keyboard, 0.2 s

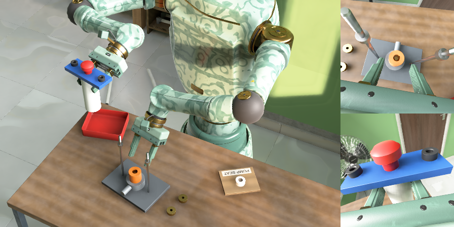R -238 1040 1173, -59 31 -75, -79 1 62, 48. L -87 1276 1087, -35 82 -45, -79 0 62, 55. Base. Camera 1394, 1 70 71, 100 -1 0

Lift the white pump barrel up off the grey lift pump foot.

R> x8 L> a3 f13 s6
